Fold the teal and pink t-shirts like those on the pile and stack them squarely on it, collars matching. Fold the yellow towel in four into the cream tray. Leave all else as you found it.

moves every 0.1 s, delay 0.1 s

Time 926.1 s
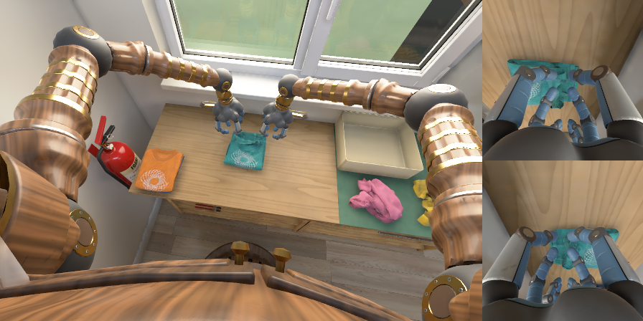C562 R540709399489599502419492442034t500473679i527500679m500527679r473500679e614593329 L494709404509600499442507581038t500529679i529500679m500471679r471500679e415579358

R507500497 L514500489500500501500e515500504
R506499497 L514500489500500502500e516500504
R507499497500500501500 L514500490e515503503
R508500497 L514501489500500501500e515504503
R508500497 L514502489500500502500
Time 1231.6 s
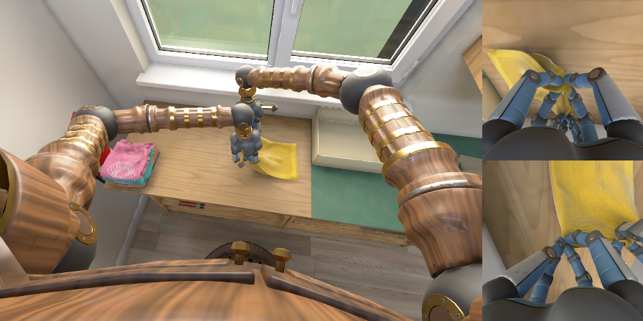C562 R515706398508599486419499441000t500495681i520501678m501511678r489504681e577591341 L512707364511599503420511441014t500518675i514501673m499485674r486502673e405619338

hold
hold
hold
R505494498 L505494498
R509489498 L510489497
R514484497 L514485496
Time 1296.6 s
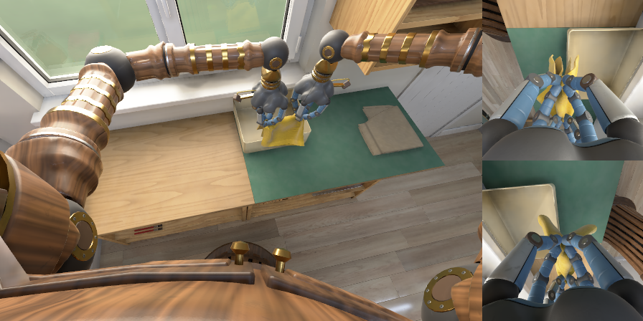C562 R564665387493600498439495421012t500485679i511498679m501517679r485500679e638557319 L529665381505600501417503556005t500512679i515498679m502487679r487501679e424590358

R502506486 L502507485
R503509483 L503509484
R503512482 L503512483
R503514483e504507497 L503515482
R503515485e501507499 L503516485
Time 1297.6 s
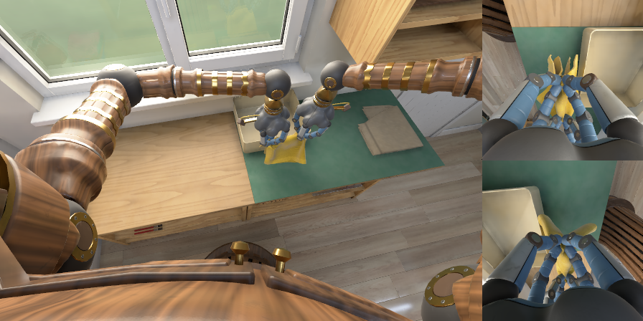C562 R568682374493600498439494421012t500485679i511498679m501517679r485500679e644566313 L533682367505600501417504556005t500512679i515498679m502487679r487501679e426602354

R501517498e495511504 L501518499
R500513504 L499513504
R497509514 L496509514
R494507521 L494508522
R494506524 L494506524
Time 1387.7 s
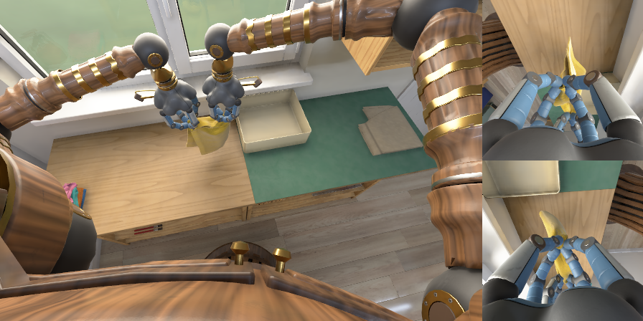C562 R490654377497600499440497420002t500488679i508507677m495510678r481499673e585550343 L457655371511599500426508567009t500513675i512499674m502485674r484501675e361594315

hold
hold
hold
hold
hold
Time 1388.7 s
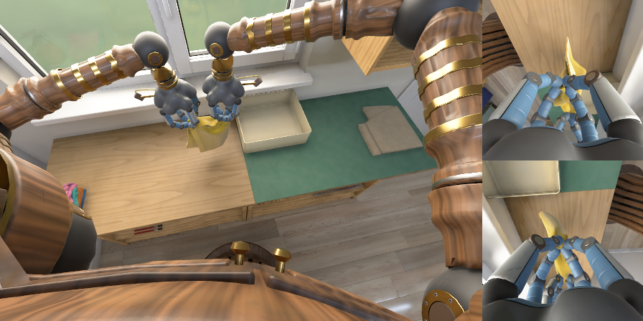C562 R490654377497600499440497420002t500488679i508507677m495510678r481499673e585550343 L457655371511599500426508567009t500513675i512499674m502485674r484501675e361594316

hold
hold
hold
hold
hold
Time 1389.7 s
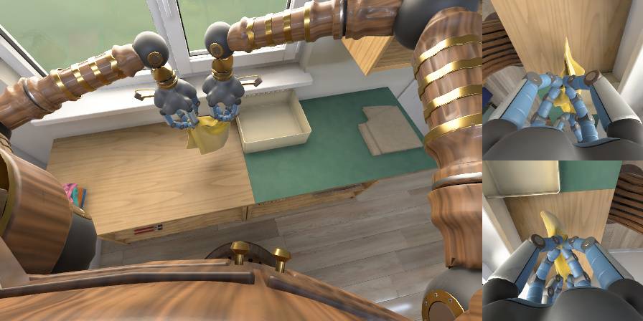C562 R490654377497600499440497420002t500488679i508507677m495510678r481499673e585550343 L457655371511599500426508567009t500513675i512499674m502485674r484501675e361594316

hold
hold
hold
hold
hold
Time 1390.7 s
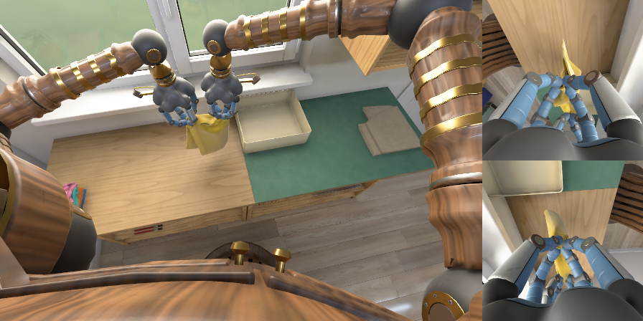C562 R488654381497600499440497420002t500488679i508507677m495510678r481499673e583550344 L455655375511599500426508567009t500513675i512499674m502485674r484501675e361594316

R489506523 L489506523
R490508524501500500500 L489509524
R490514524e475515502 L491513524501500500500
R491520522 L492519522e506505506
R494522511 L494523511e504508501
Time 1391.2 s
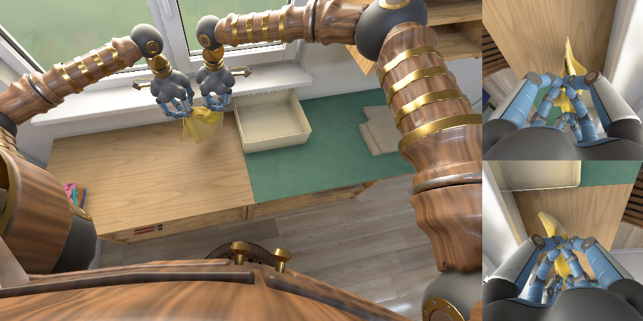C562 R481661396497600499440497420002t500488679i508507677m495510678r481499673e569559345 L448663389511599500426508567009t500513675i512499674m502485674r484501675e364594319

R498524498 L497524498e502512496
R502526486 L501525485e500515491
R504527478 L504525479
R505525478 L505525477
R504525479 L504525478
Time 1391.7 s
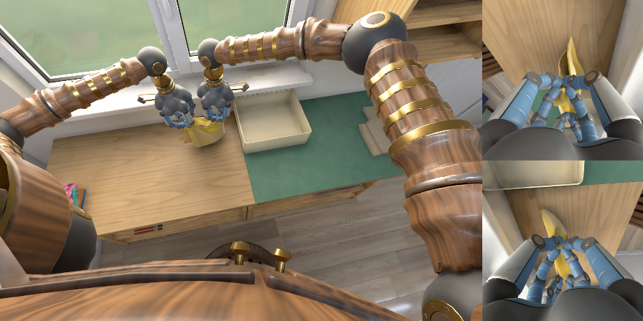C562 R481675391497600499440498420002t500488679i508507677m495510678r481499673e569565345 L448676384511599501426508567009t500513675i512499674m502485674r484501675e363601314

R504524479 L504524479
R505523478e503511499 L505524479
R505524477e502510499 L504523478
R505523477e502512499 L505522477
R506523476e501513499 L505522477
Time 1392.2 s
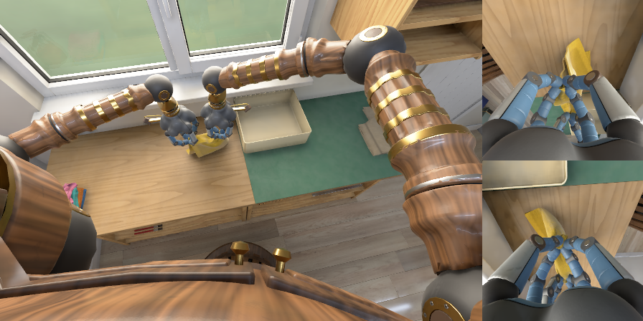C562 R483690378497600499440498420002t500488679i508507677m495510678r481499672e573572345 L450691372511599501426508567009t500513675i512499674m502485674r484501675e362611305

R505522478 L506522477
R505523477 L505523477
R505523477 L505523477
R506522478 L506522476
R506522477e501512498 L505522477
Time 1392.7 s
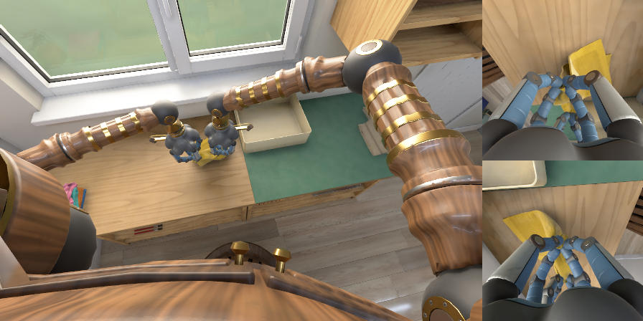C562 R485702367497600500440498420002t500488679i508507677m495510678r481499673e574577344 L452703361511599501426508567009t500513675i512499674m502485674r484501675e362617299

R505521476e497509499 L505522477
R505521475 L505522476
R505521476 L505521476
R506521476 L506520475
R506521475 L506520475
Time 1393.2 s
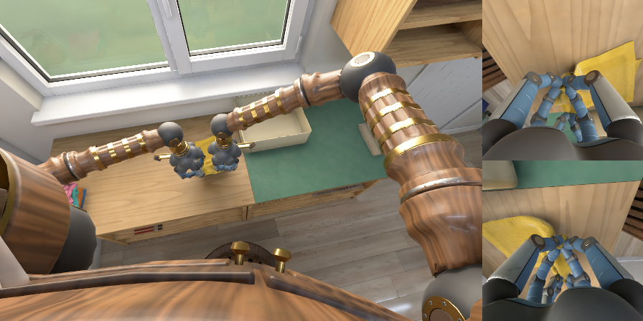C562 R488715354497600500440498420002t500488679i508507677m495510678r481499672e575585343 L455717347511599501426508567009t500513675i512499674m502485674r484501675e363624290

R506521475 L505520476
R505518477e498512497 L505518477
R505515478e497509498 L504515478
R503511482 L504512482
R503508487 L503508487
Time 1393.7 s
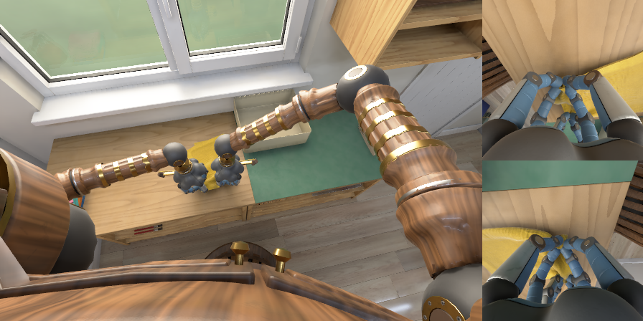C562 R490725343497600499440498420002t500488679i508507677m495510678r481499672e575590342 L457726337511599501426507567009t500513675i512499674m502485674r484501675e363628285

R503504493 L502503493
hold
L501500498
hold
R500499498
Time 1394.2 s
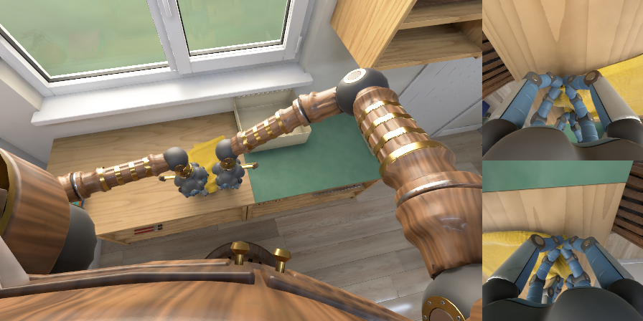C562 R491726340497600500440498420002t500488679i508507676m495510678r481499672e575592341 L458728334511599501426508567009t500513675i512499674m502485674r484501675e363629284

hold
Rt500523484i473495479m504471478r517501489 Lt500486491i479501485m498523485r524499484
R502500498t500504493i494496492m504492491r504501498 L500499498t500503497i498501495m498505495r505499494
R502500497t500482500i521496502m504519501r488501505 L500499496t500521503i520501503m498483503r483498502
R502500497t500476500i528496503m504527502r482501507 L500499496t500524504i528501505m498475505r475498504
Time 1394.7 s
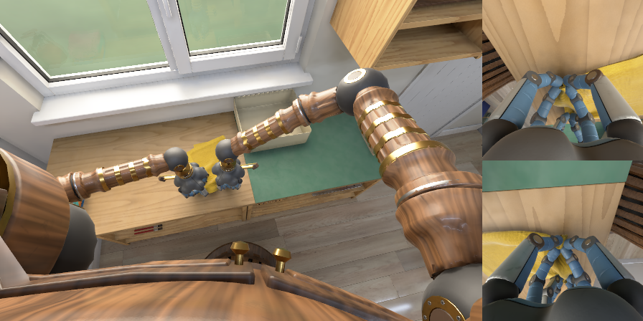C562 R491726340497600499440498420010t500483677i512505675m496512675r479500673e576592341 L458728333511599501426508567019t500520675i516500673m502482674r481502674e363629283

R502499497t500475501i530495504m504529504r480501507 L500499497t500523504i527500506m498473505r474497505
R502499497t500488501i516496502m501515502r490500503 L500499497t500511502i514500503m499486503r486499503
R502499498t500497500i505497500 L500499496t500503501m500496501r496500501
R502499498i499499500m501500500r500500499 L500499496t500499500m500501500r501500500
R502499497m500499500 L500499497
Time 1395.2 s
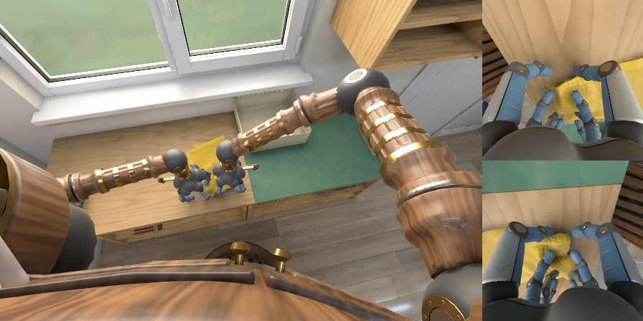C562 R492726339497600499440498420057t500461679i539500679m500538679r462500679e576592341 L457728332511599501426508567063t500541679i541500679m500458679r458500679e363629283

R502500497t500501500 L500499497r501500500
R502499497r501500500 L500499497
R502497497t500504499i495500498m500494498r506500498 L500498497
R502496497t500507497i490500496m500489496r511500496 L500496496
R502496497t500499501i501500501m500501501r498500501 L500496496
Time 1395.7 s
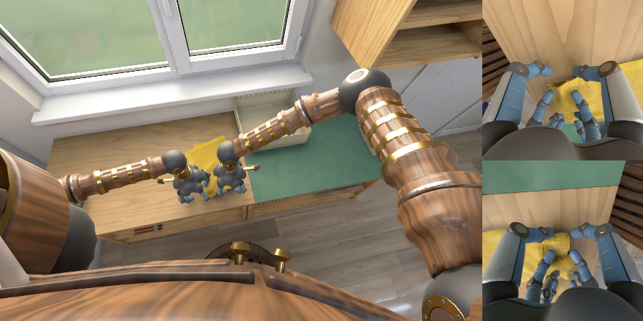C562 R492726338497600499440498420051t500464678i535500678m500535678r466500677e577592341 L457727331511599501426508567062t500540679i541500679m500459679r459500679e362628282

R502496497m500505502 L500496496
R502496497 L500496496
R502496498t500499500r498500501 L500497497
L501498498
Rm500501500
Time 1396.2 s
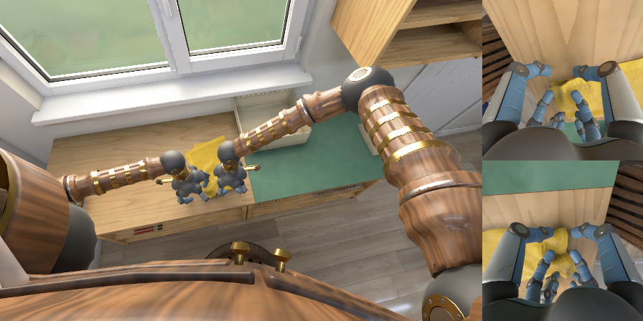C562 R493724337497600500440498420055t500462679i537500679m500537679r462500679e578591342 L456725330511599501426508567062t500540679i541500679m500459679r459500679e361627281

hold
hold
R501494499 L500491501500499501500t500494500i494500500m500506500r506500500
R502488499 L498482503500498501500t500489500i489500500m500511500r511500500
R504484500e503487503 L497476506500498501500t500494498i490500497m500509497r510500497e497494503
R504482501 L495474509500497502500t500499500i498500500m500502500r502500500
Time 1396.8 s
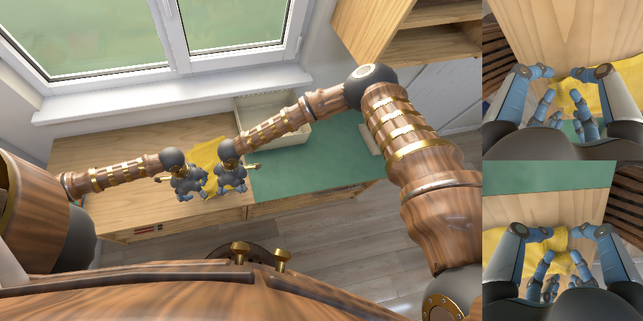C562 R493721337497600500440498420055t500463679i537500679m500538679r462500679e579589342 L456720331510600501425507565047t500533679i534500679m500466679r466500679e360626282

R505481502 L493478514500496503500t500499500i499500500m500501500r501500500
R506482503 L492483519500495502500t500489497i486500495m500513495r514500495
R506484505 L490487525500495502500t500499500i499500500m500501500r501500500
R507486507 L489489530500495502500t500497499i495500498m500505498r505500498
R507487507 L488492534499494501500t500503502i505500503m500496503r495500503
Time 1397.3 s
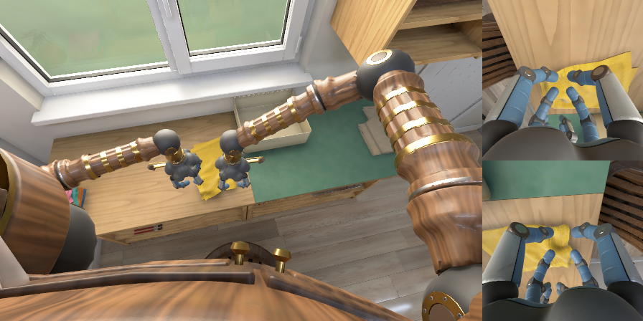C562 R496711340497600500440498420055t500463679i537500679m500538679r462500679e584580343 L450710344506600501418504558036t500528678i527500677m500473677r473500677e360622288

R507488507 L487494536499494501500e506499515
R507490507 L487496536500495502500t500502501m500497502
R506491507e503490501 L489499534501495502500
R506491507 L490503532501494502500
R506492508 L490507531500494502500
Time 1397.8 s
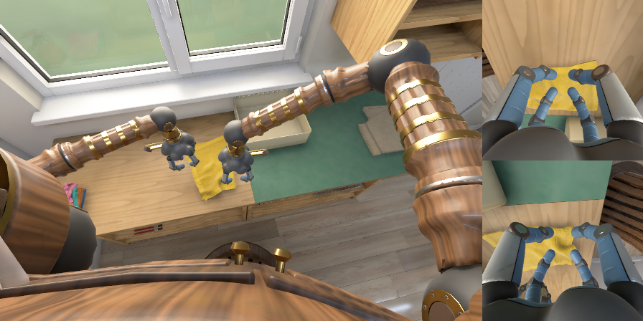C562 R499706345497600500440498420055t500463679i537500679m500538679r462500679e587576343 L443709362503600500413503549040t500530679i529500679m500471679r471500679e362621294

R505494508 L492510528500494502500
R504495507 L494512525501495501500
R503496505 L495511520501496501500
R503496503 L495508513501497501500
L498504506
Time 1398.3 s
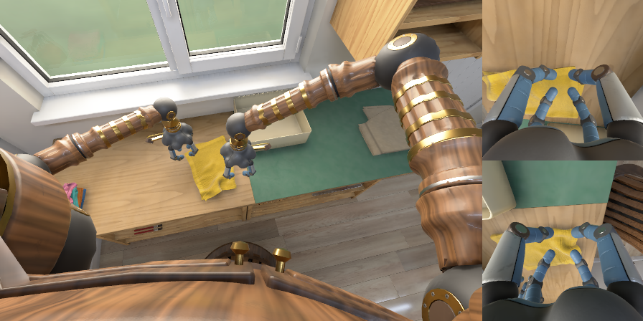C562 R501703349497600499440498420055t500463679i537500679m500538679r462500679e589573342 L439715376501600499409501541040t500530679i529500679m500471679r471500679e368623302

R501499499 L500500501
hold
hold
L501503499500499501500
L500508498499498502500
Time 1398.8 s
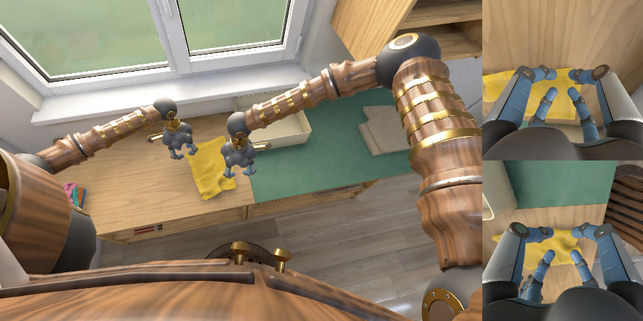C562 R501703349497600499440498420055t500463679i537500679m500538679r462500679e589573343 L438716377501600500408501540040t500530679i529500679m500471679r471500679e368623302

L500514497499496503500
L500518497499495504500
L500520498499496503500
L501519499
L501515499
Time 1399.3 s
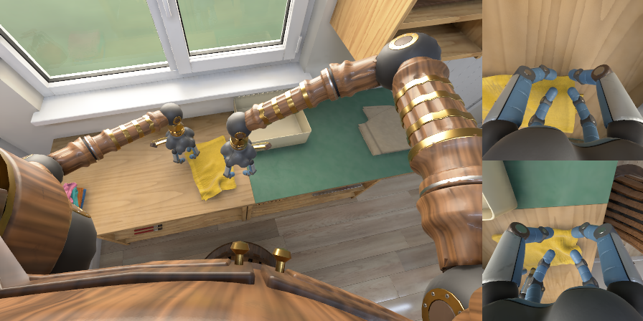C562 R501703349497600499440498420055t500463679i537500679m500538679r462500679e589573343 L438725377496600498406497534040t500530679i529500679m500471679r471500679e372627304

L500509498
L500504498
hold
Lr498500501
L500502499m500499501
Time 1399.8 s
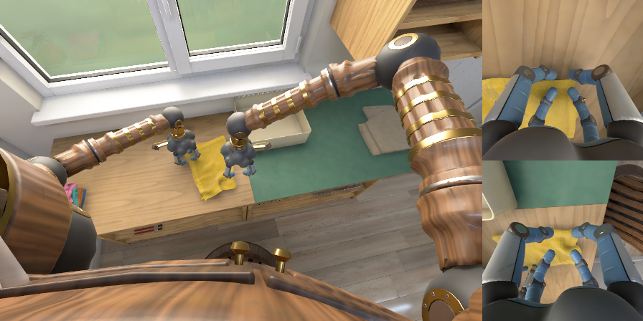C562 R501703349497600499440498420055t500463679i537500679m500538679r462500679e589573343 L438729377496600498406497534039t500530679i529500679m500471678r471500678e373629304

Lt500497500i497500500m500501501r501500501
L500502500t500495500i495500500m500503501r503500501
L501502501t500495500i495500500m500504501r504500501
L501503501t500495500i495500500m499504500r504500500
L501503501t500495500i495500500m499504500r504500500
L500503502t500495500i495500500m499504501r504500501
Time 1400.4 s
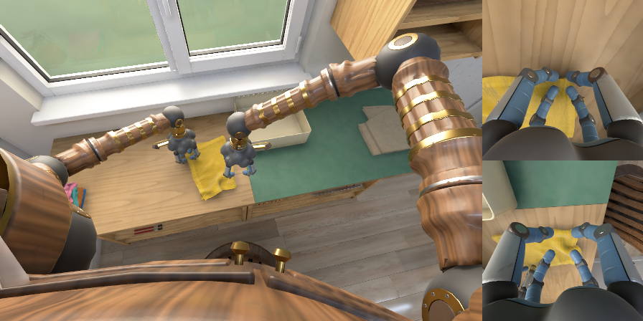C562 R501703349497600499440498420055t500463679i537500679m500538679r462500679e589573343 L438729378496600498406497534027t500523679i524500679m501477678r477500678e374629304

L501503502t500495500i494500500
L501503502t500495500i494500500m498503501r503500501
L501504501t500495500i494500500m498504501r503500501
L501504501t500494500i493500499r503500501
L501504502t500494500i492499499m499498501r503500501
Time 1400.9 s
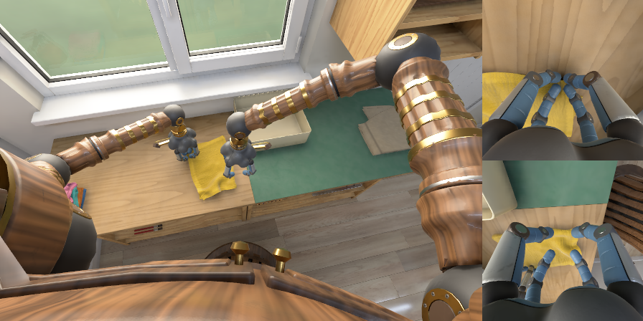C562 R501703349497600500440498420055t500463679i537500679m500538679r462500679e589573343 L439729380496600498406497534013t500516679i518501681m501483678r483500678e375629306

L501505502t500493499i496499498r504500500
L501506502t500496498i493499496m498502499r501501499
L502506502t500487492i479500488m498517492r514501492
Lt500479486i465500478m498530482r527502482
Lt500473481i458500469m499537474r535501474
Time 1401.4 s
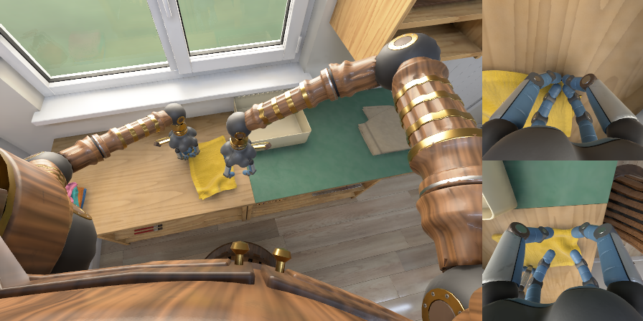C562 R501703349497600499440498420055t500463679i537500679m500538679r462500679e589573343 L439729381496600497406497534006t500511679i516500680m501486677r487500677e376629308

Lr534500475
L501504499m497532476
Lr531498477
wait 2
L502499499
L503494499
L504486499i460501470
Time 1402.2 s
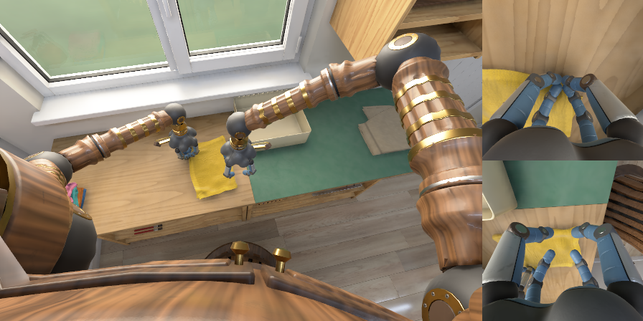C562 R501703349497600499440498420055t500463679i537500679m500538679r462500679e589573343 L439728381496600498406497534002t500510678i514498680m503489676r489502676e376628307

L504479498i464502472
L506476497501502499500m497531477
L507476496501505498500
L509476496500507498500
L509478497501507498500
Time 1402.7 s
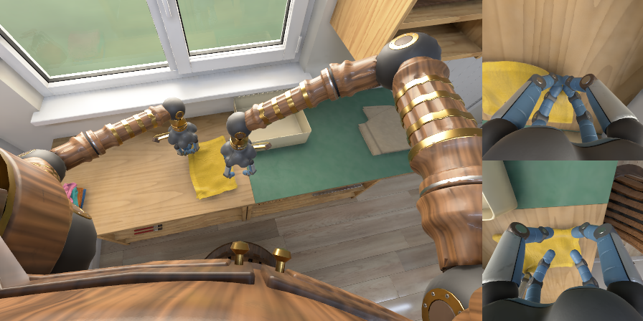C562 R501703349497600499440498420055t500463679i537500679m500538679r462500679e589573343 L442717380498600499408498539002t500510678i510501678m503489676r489502676e372624307

L509483498501505498500
L507488498500503498500
L504494498
hold
hold
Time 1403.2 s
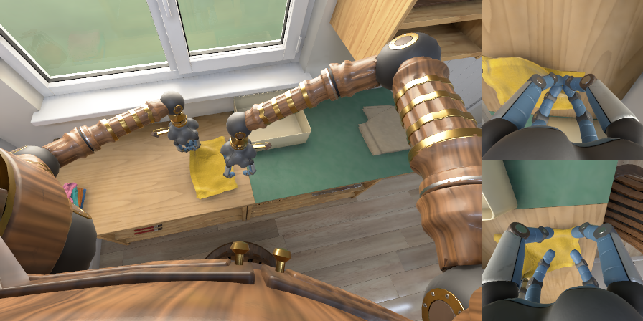C562 R501703349497600499440498420055t500463679i537500679m500538679r462500679e589573343 L446711379500600500411500545002t500510678i510500678m503489676r489502676e371622307

hold
hold
hold
L505496499500502500500
L509493500500504500500e503494510
L513492501500506500500
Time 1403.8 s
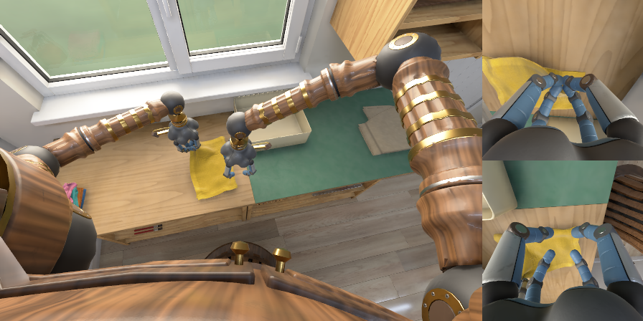C562 R501703349497600499440498420055t500463679i537500679m500538679r462500679e589573343 L447710379501600500411501546002t500510678i510500678m503489676r489502676e372621309

L516492501500507500500
L519494502500508500500
L520495503500508500500
L523498504501505500500
L524501505501502500500
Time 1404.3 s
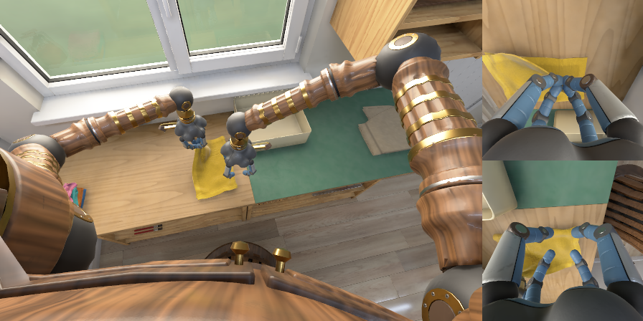C562 R501703349497600499440498420055t500463679i537500679m500538679r462500679e589573343 L455707381500600499418501557002t500510678i510500678m503489676r489503676e375620315

L519503505
L511505505
L501511504
L493516504
L489519504
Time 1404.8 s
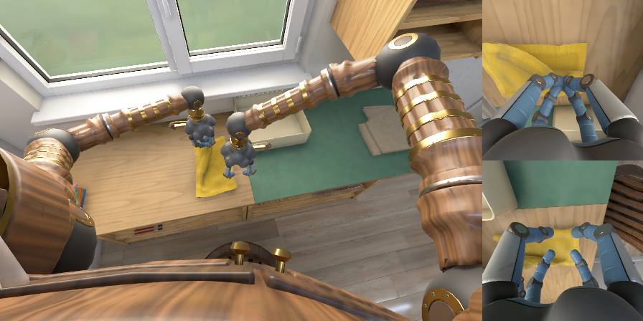C562 R501703349497600499440498420055t500463679i537500679m500538679r462500679e589573342 L462712384500600500419500559002t500510678i510500678m503489676r489503676e381622319

L488519503
R501499499 L489518502
L490517502
L489515501
L489512500
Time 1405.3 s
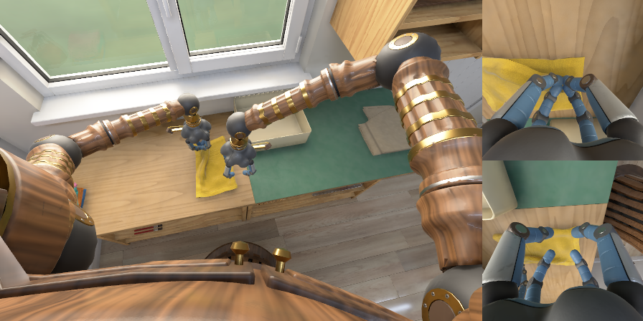C562 R501703349497600499440498420055t500463679i537500679m500538679r462500679e589573343 L455722387501600500419501559002t500510678i510500678m503489676r489503676e381625317

L491509500
L494507499
L497504499
hold
L500501498
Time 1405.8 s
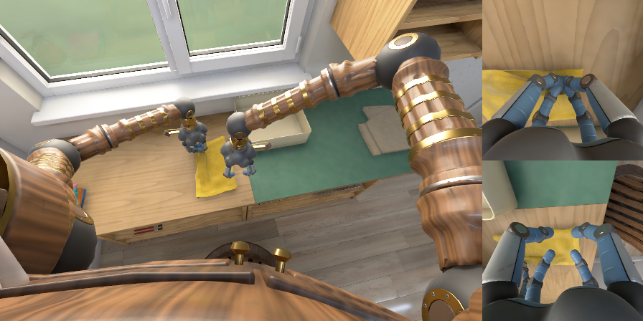C562 R501703349497600499440498420055t500463679i537500679m500538679r462500679e589573343 L451726387501600500419501559002t500510678i510500678m503489676r489502676e381626315

hold
R500500500t500503500i497500500m500497500r503500500
R496500504t500508500i491500500m500491500r509500500 L500501498500500500500
R491501509500499501500t500512500i487500500m500488500r513500500 L500502498500500499500
R487503515500498501500t500512500i487500500m500487500r513500500 L500502498500500498500
R485505520500498501500t500512500i487500500m500487500r513500500 L500502498500500497500
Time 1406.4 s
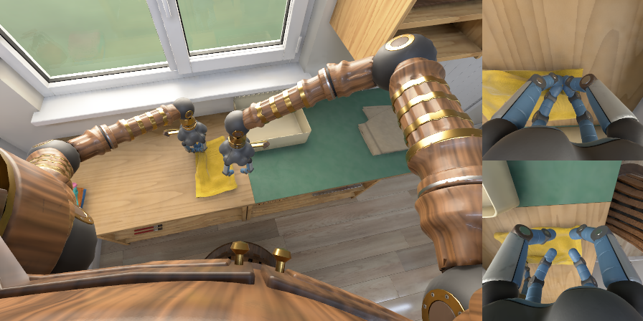C562 R498704352496600499441497419036t500473679i528500680m500528679r472500680e586575343 L451726387502600500419502559002t500510678i510500678m503489676r489502676e380626314

R482506523500498501500t500503498i494500497m500494497r506500497e483510501 L500503498501500496500
R481507525500498502500t500511494i482500490m500483490r518500490e481511501 L499503498501500495500
R481508526500498503500t500502500i498500499m500498499r502500499e482514500 L499503498501500495500
R482509527500499503500t500508497i489500495m500489495r511500495e485518498 L500504498501500495500
R483510528500500505500t500513492i480500488m500480488r520500488e484520498 L500503498501500495500
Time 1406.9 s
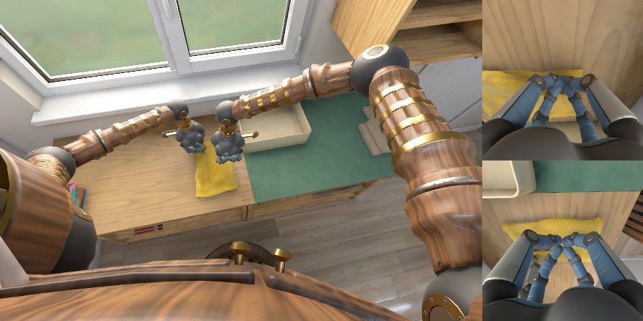C562 R489707365494600498444495417009t500485676i512500674m500513674r488500674e578580344 L451727387510599502419507559002t500510678i510500678m503489676r489502676e378628310

R484512528500500506500t500520487i472500480m500472480r528500480 L500503498501500495500
R485513528500500506500t500515490i478501484m500477484r522501484 L500503498500500495500
R486514528500500506500t500493505i508500506m500508506r492500506 L500503498500500495500
R486516526500500506500t500493503i508500504m499508504r492500504 L500504499501500495500
R487518523500500505500t500496502i504500502m499504502r496500502 L501504498501500495500
